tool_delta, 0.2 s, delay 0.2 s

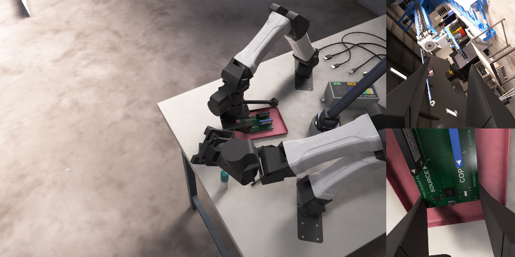R 134 876 693, 2 100 1, 15 0 -99, 69. L -5 694 508, -64 17 75, -46 70 -55, 52. Camera 894, -5 79 61, 100 6 0

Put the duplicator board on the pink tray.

R501501501499501500506 L500500500
